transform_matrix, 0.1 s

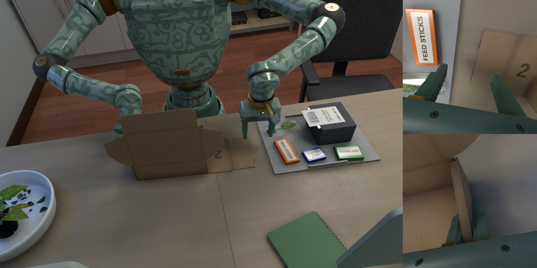R 544 -130 774, 54 4 -84, 8 -100 0, 9. L 498 254 837, 0 -1 -100, 6 -100 1, 68. Base. Camera 1152 146 1510, -70 -7 -71, -1 100 -8
right matrix: 0.836 0.077 0.543 0.544 0.066 -0.997 0.040 -0.130 0.545 0.003 -0.839 0.774; gripper: 0.009
left matrix: 0.998 0.063 0.000 0.498 0.063 -0.998 -0.013 0.254 -0.001 0.013 -1.000 0.837; gripper: 0.068
base: 0.000 0.000 0.000

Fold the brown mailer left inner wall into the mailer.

right matrix: 0.818 0.069 0.572 0.547 0.057 -0.998 0.039 -0.130 0.573 0.001 -0.820 0.763; gripper: 0.007
left matrix: 0.997 0.072 -0.001 0.499 0.072 -0.997 -0.013 0.260 -0.002 0.013 -1.000 0.813
